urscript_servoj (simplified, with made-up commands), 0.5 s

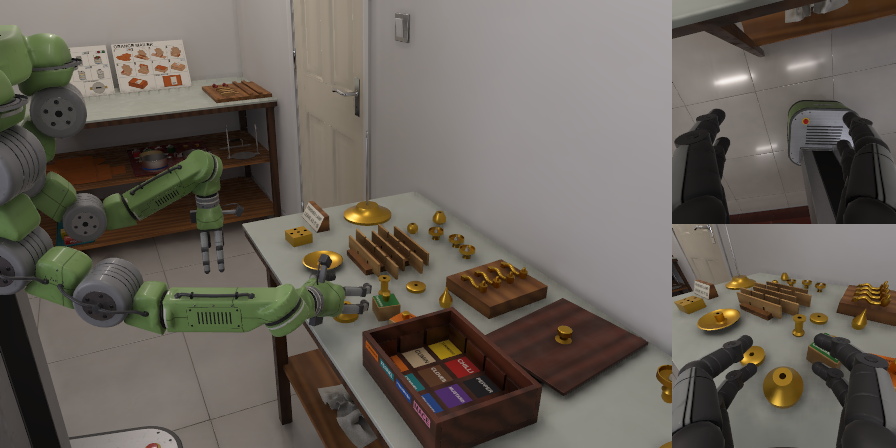R joints 12 -6 59 36 89 -75 31, 666 -110 845, 60 72 -35, 76 -64 0, 68, tips 18 -42 147, 18 42 146, -18 42 146, -18 -41 146. L joints 13 -39 66 85 58 -145 135, 373 267 772, 0 0 -100, 0 -100 0, 126, tips 18 74 147, 18 -74 147, -18 -74 147, -18 74 147. Torso joints 624. Base. Camera 467 -1161 1495, 15 90 -42, 98 -18 -2
right: servoj([0.2111, -0.1073, 1.0358, 0.6348, 1.5466, -1.3103, 0.5427])
right: rq_move(118)
right: set_thumb([0.018, -0.042, 0.147])
right: set_index([0.018, 0.042, 0.146])
right: set_middle([-0.018, 0.042, 0.146])
right: set_ring([-0.018, -0.041, 0.146])
left: servoj([0.2347, -0.6757, 1.1437, 1.4789, 1.0128, -2.5369, 2.3487])
left: rq_move(0)
left: set_thumb([0.018, 0.074, 0.147])
left: set_index([0.018, -0.074, 0.147])
left: set_middle([-0.018, -0.074, 0.147])
left: set_ring([-0.018, 0.074, 0.147])
set_torso([0.624])
set_base([0.000, 0.000, 0.0000])

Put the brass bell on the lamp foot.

right: servoj([0.2116, -0.1088, 1.0100, 0.6333, 1.5558, -1.2974, 0.5080])
right: rq_move(117)
right: set_ring([-0.018, -0.042, 0.146])
left: servoj([0.2346, -0.6751, 1.1427, 1.4789, 1.0122, -2.5361, 2.3482])
